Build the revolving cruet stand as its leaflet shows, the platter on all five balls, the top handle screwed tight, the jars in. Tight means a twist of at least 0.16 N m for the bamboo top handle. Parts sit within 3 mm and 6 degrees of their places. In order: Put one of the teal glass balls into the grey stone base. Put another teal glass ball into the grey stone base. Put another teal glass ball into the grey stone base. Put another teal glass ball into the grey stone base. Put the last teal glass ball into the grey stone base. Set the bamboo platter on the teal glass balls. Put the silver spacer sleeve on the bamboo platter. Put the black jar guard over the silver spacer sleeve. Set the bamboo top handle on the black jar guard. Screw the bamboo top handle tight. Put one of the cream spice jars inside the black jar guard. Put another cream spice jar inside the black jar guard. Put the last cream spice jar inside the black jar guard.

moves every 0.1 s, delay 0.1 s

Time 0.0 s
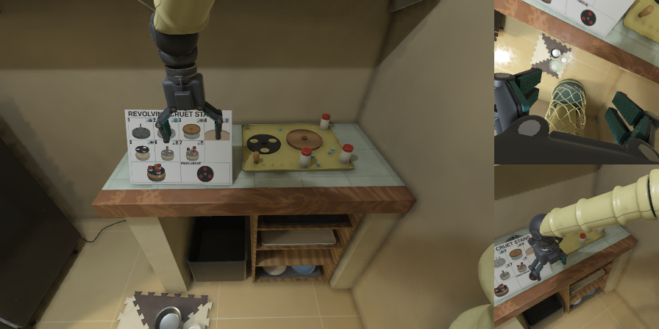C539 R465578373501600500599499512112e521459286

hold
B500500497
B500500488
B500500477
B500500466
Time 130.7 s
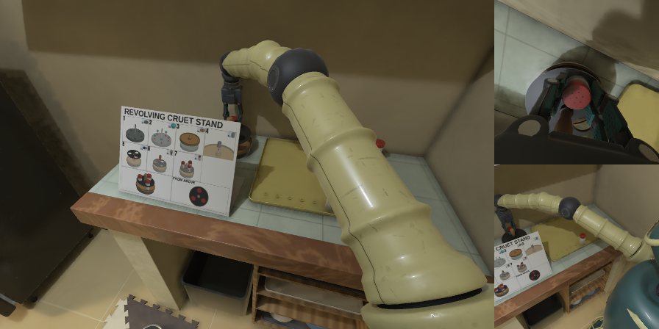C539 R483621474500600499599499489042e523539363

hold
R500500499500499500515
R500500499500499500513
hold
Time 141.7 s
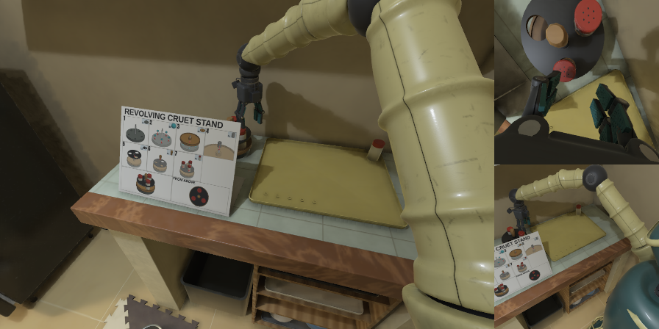C539 R506608449501600500587499549064e554503349

R553502496499494500500
R553502495500494500500
R553503495500494500500
R554503496500493500500
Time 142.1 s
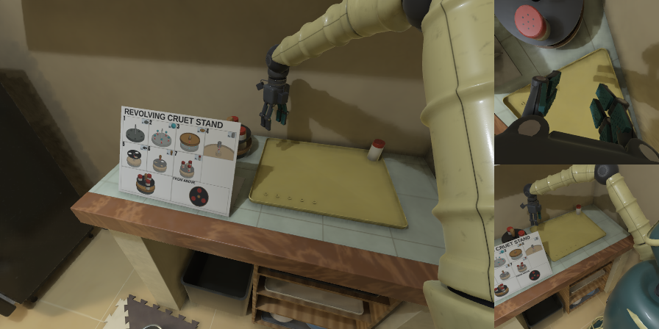C539 R531609447500600500582500558064e571501346

R553504496500494500500
R554503496500494499500e537503492
R553502495500494499500
R553502496500494500500
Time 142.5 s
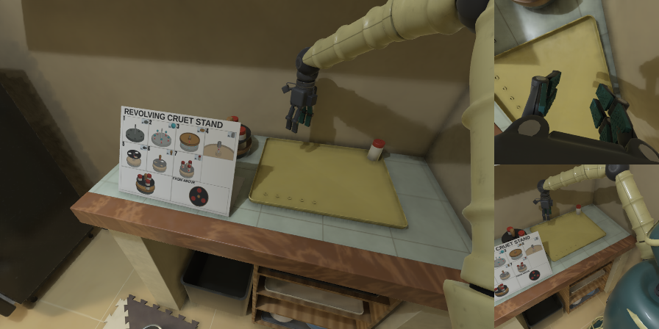C539 R555611445500600500576500565064e588501341

R553503496500494500500
R554504496499494499500
R553503495499494499500e534508490
R554502496500494500500
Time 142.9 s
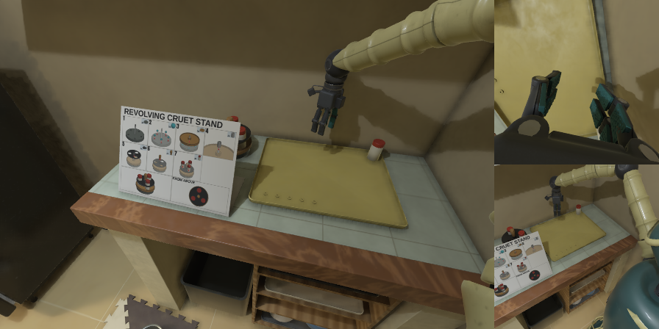C539 R575612444500600500570500572064e599503338

R554502496500493500500
R554503495500493499500
R552503496500494499500
R552503496500494500500
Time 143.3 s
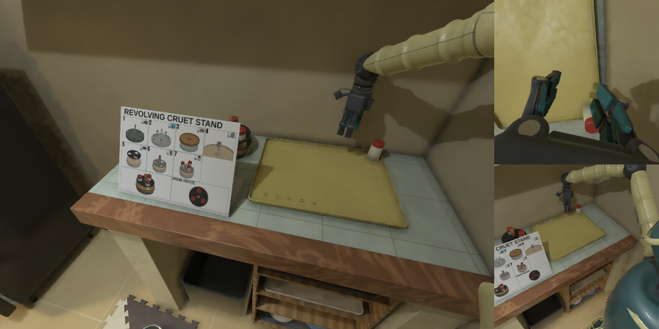C539 R603614442500600500561500579064e617509332

R551503495500494500500e528514489
R549503495500495499500e526514489
R542504497500495499500e520513492
R533506497500496500500e514511495
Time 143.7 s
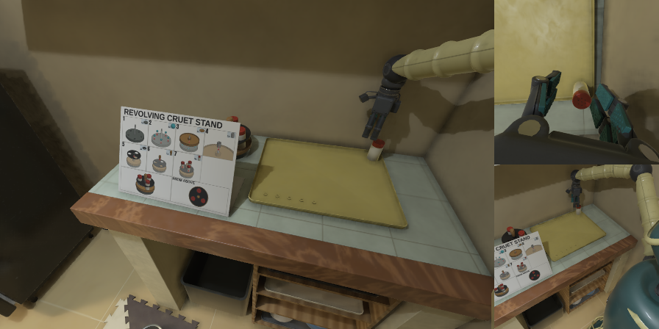C539 R624615440500600499554501584064e628515327

R522508498500497500500e509509498
R513510499
R505506500
hold
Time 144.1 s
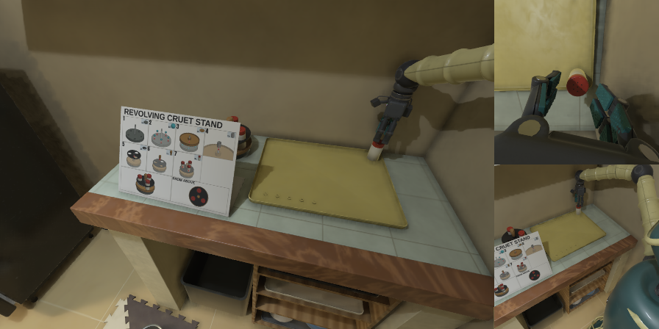C539 R631619440499600499552501586064e631518327

hold
hold
hold
hold
R499498499
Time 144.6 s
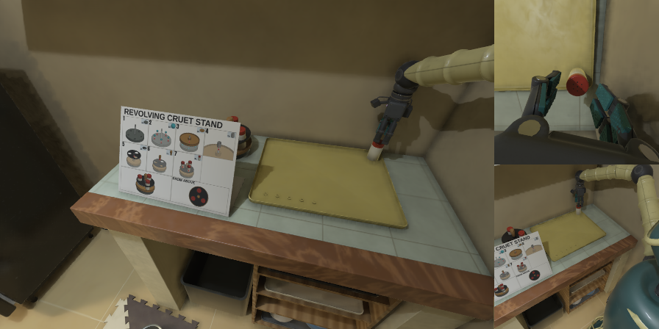C539 R631619440500600499552501586064e631518327

hold
hold
hold
R499507501
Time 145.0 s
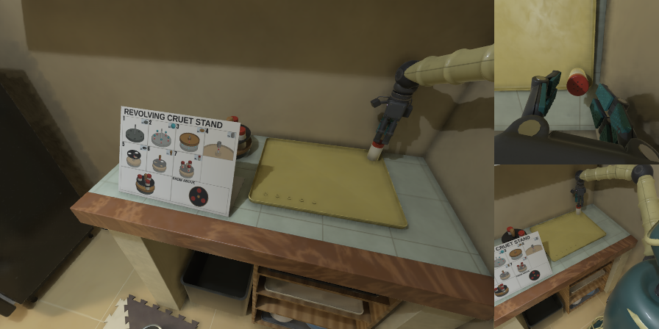C539 R631619439500600499552501586064e631518327

R499514501
R499518501
R500517500
R500513500501500499500
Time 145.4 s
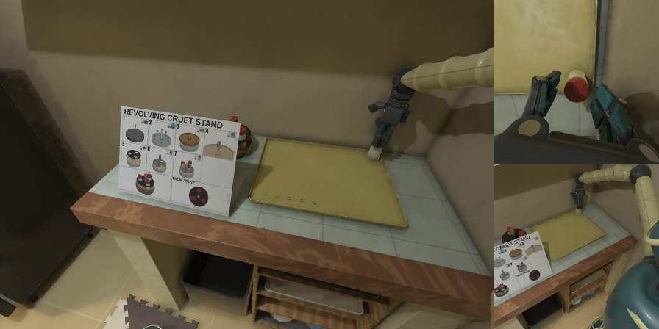C539 R631625440499600499552501586064e630520328

R499509499
R498505500
R499501500
hold
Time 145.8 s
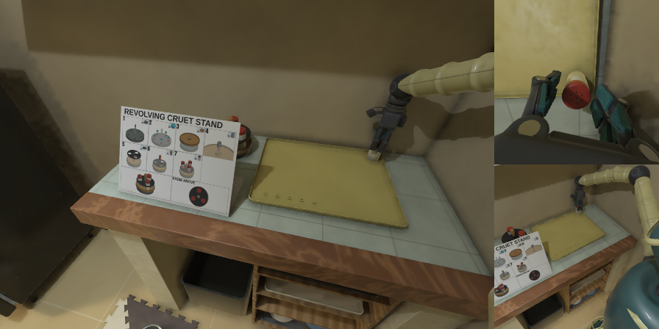C539 R631629440500600500552500586064e630522330

R500499499500500500468
R499499499
hold
hold
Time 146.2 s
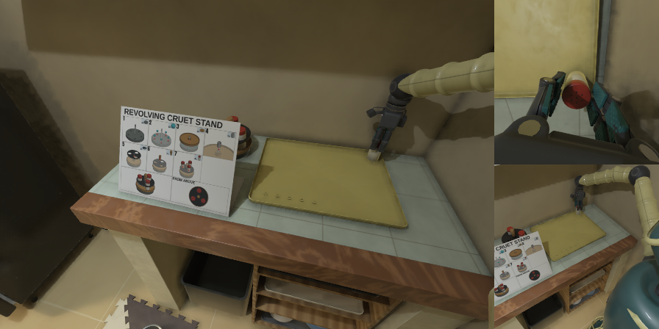C539 R631629440500600500552500586042e630522330

hold
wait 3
R490491500500499500500
R478482501500498500500
R464479501500497500500e489486501
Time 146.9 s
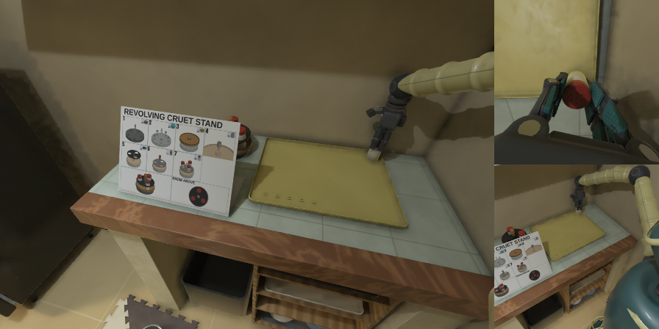C539 R628627440500600500551500586042e628519329

R453481501500497500500e485486503
R447483501500496500500e482485504
R448485499500496500500
R449486497500496500500
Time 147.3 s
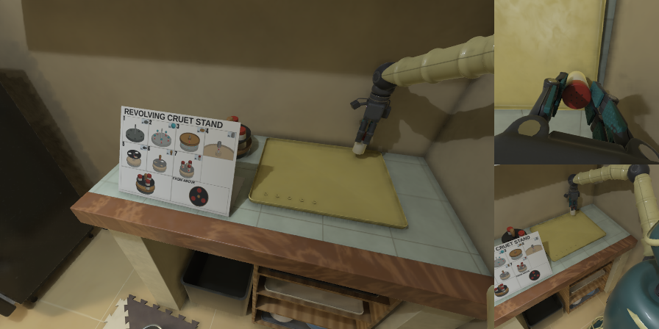C539 R608619441501600500546500589042e621512331

R448485497499496501500
R447485497499496501500
R448486496500495500500e480488504
R448486495500495500500e480488503
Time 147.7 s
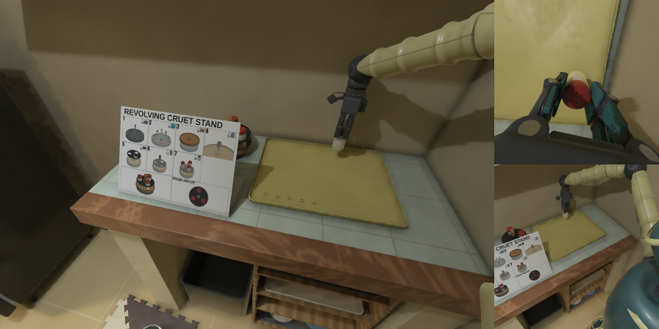C539 R585613439500600500541500591042e611505333

R448485495500496500500e478488504
R447485496500496500500
R448486496500496501500
R448485497500496501500
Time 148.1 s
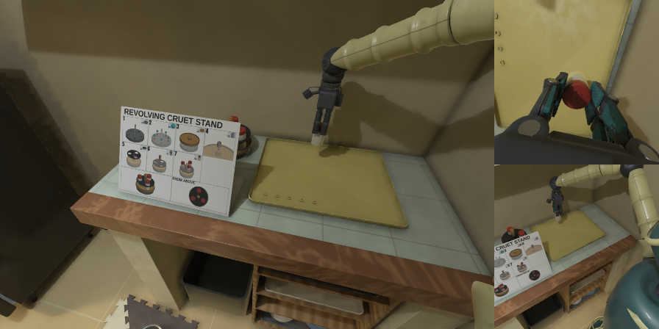C539 R562607438501600500534500594042e600500335

R448485497500496500500
R447486498500496500500e473494507
R448486499500495500500
R449486500500495501500
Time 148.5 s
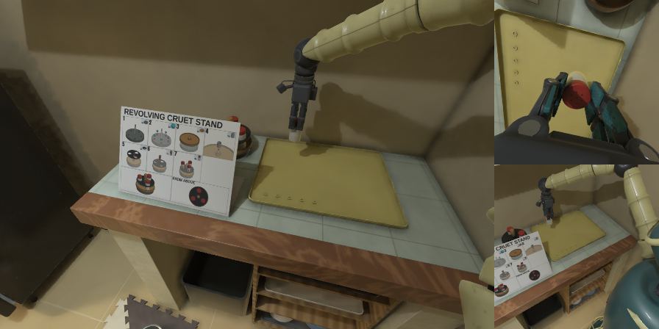C539 R539601437501600500528500596042e588497338

R448486501500496501500
R448486503500496500500
R448486506500496500500
R449486507500496500500e467506511
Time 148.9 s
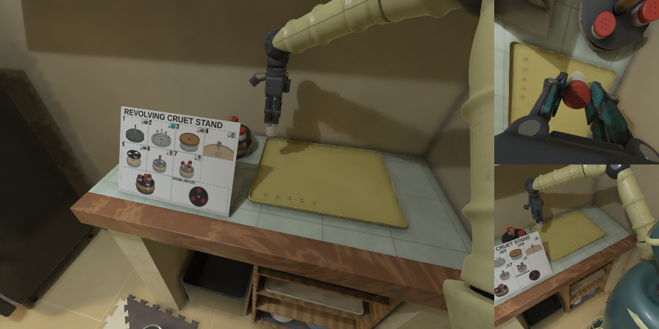C539 R519596438501600499522500597042e576496340

R449486509500496500500
R451487512500496501500
R450486514500496501500
R451487517500496500500
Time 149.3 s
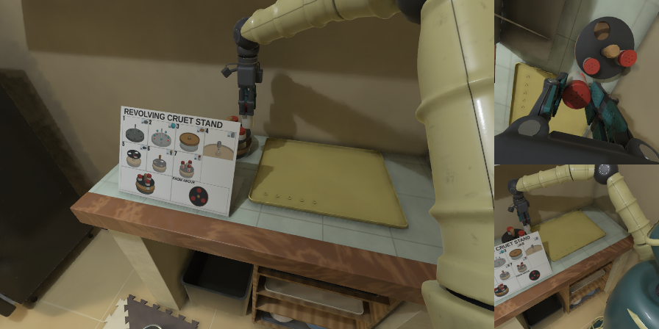C539 R496590442500600499516501599042e560499346

R452488519501496500500
R454493521501496500500
R459501522501496500500
R473521515501496500500
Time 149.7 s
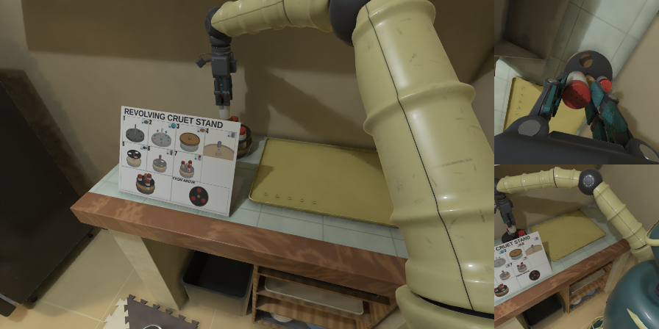C539 R472585452501600499509501600042e535512354

R488539507501496500500e494522511
R498541502501496501500
R502535500500497501500
R501526499
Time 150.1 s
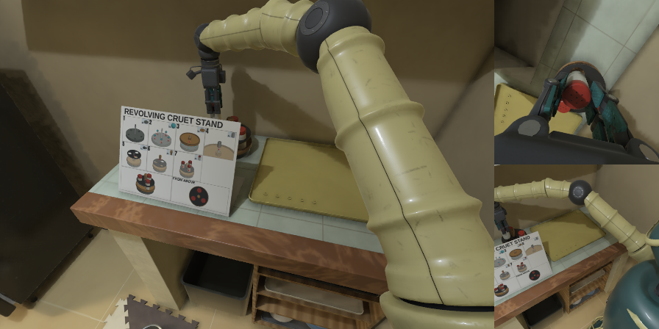C539 R467600455500600499503501600042e534520357

R500518499500499500500
R501509500
hold
hold
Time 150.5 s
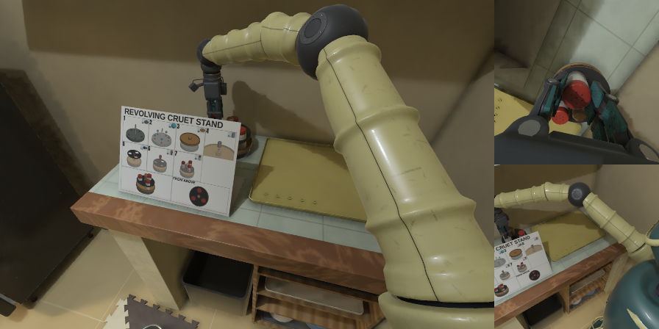C539 R467607455500600499502501600042e534522358

hold
R500503500501500500500
R500507500
R500509500
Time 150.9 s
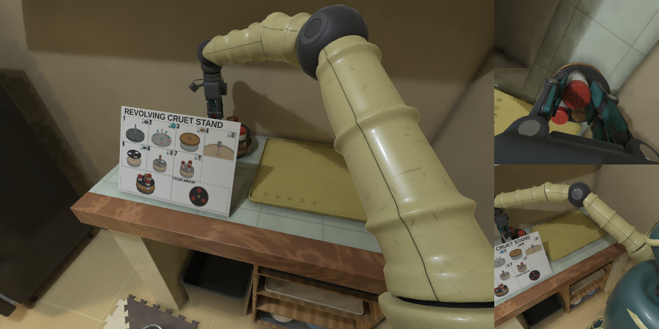C539 R467608455500600499502501600042e534522359

R499509500
R499511499
R500513499
R500515500
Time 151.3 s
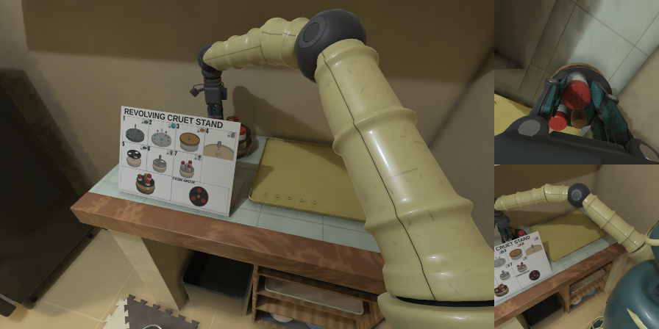C539 R467612455500600500502500600042e534524359

R500516500
R500514499
R500509500
R500504500
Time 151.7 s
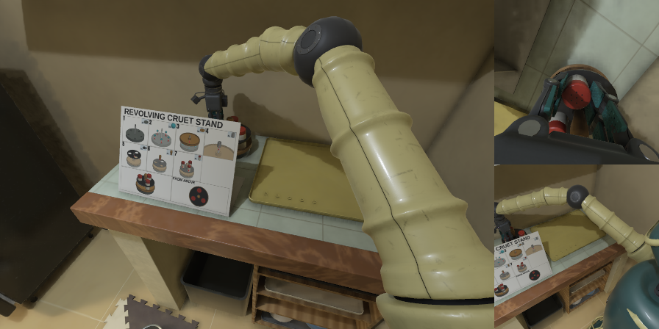C539 R467620455500600500502500600042e534527360

hold
hold
hold
R500499500500500500515
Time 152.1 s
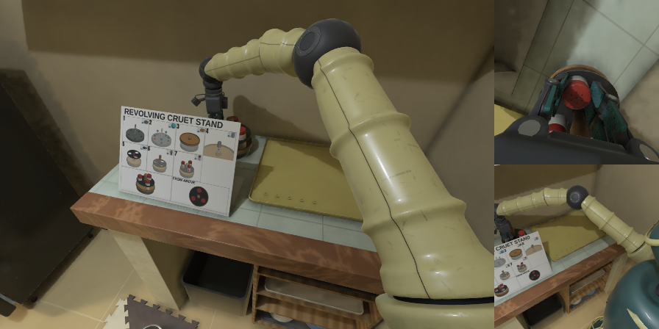C539 R467621455500600500502500600042e534527361

R500499500500500500513
hold
hold
R500497499
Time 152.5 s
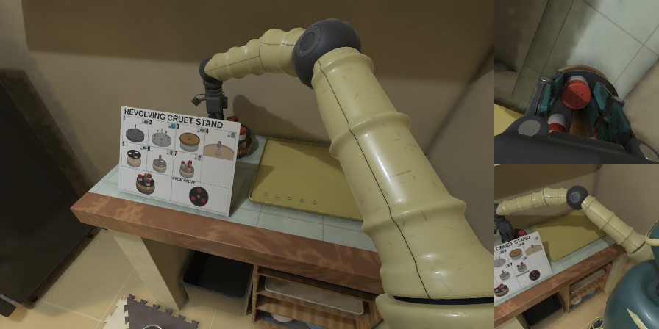C539 R467620455500600500502500600055e534527361

R500485499
R500469500
R500458499
R501453497e503482492
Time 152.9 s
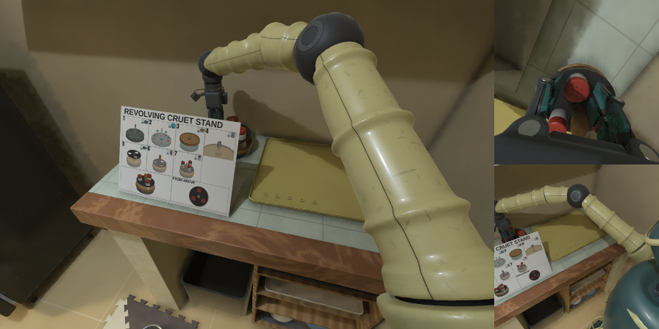C539 R467611455500600500502500600055e534522358

R503454491e508477489
R506458483e513470486
R510466475e519467483
R511474470e521467482
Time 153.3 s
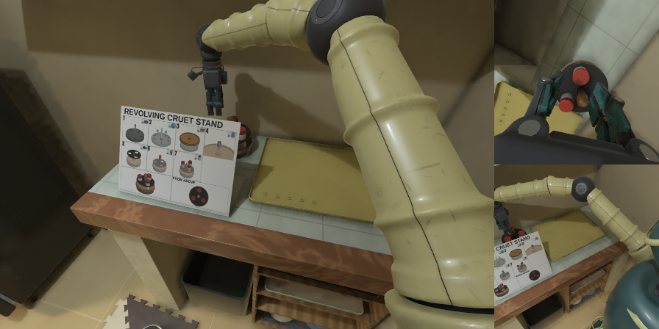C539 R469594451500600500502500600055e537513354

R511482473e520473484
R508486478
R504493488
R501498496
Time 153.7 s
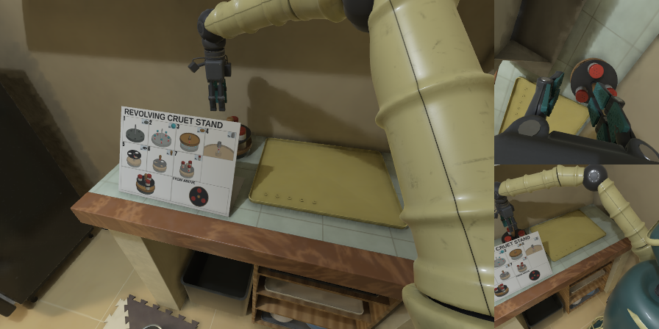C539 R474584439500600500502500600055e546499346

hold
hold
hold
hold
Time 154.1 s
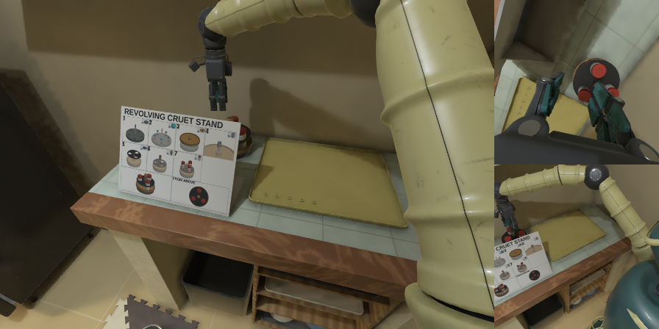C539 R474584439500600500502500600055e547499346

hold
hold
hold
hold
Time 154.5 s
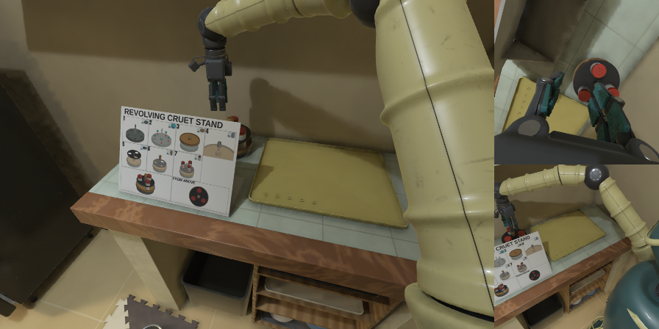C539 R474585439500600500502500600055e547500346

hold
hold
hold
hold
